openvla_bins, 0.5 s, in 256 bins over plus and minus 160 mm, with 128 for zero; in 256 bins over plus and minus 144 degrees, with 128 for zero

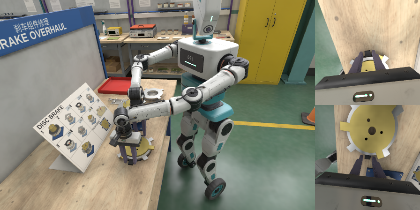R -95 160 1022, 6 84 54, -98 -5 18, 36. L -130 265 863, 6 84 54, -98 -5 18, 36. Base. Camera 707, -6 -84 -54

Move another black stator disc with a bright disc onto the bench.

122 45 85 128 128 128 71 122 47 82 128 128 128 71 128 128 128
